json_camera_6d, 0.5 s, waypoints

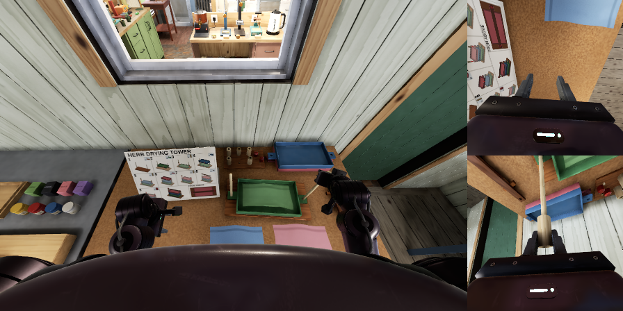R 369 81 618, 28 -10 96, -92 -32 23, 26. L -251 246 575, 0 53 85, 0 85 -53, 48. Base. Head 0 54. Camera 843, 0 -58 -81
{"right": {"position": [0.369, 0.081, 0.618], "rotation": [-0.282, 0.942, 0.183, -0.918, -0.320, 0.233], "gripper": 0.026}, "left": {"position": [-0.251, 0.246, 0.575], "rotation": [1.000, -0.003, 0.002, 0.004, 0.847, -0.532], "gripper": 0.048}, "base": [0.000, 0.000, 0.000], "head": [-0.001, 0.951]}

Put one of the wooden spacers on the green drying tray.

{"right": {"position": [0.369, 0.151, 0.717], "rotation": [-0.281, 0.942, 0.183, -0.918, -0.319, 0.233], "gripper": 0.021}, "left": {"position": [-0.250, 0.251, 0.581], "rotation": [1.000, -0.004, 0.001, 0.004, 0.847, -0.532], "gripper": 0.048}, "base": [0.000, 0.000, 0.000], "head": [-0.001, 0.951]}
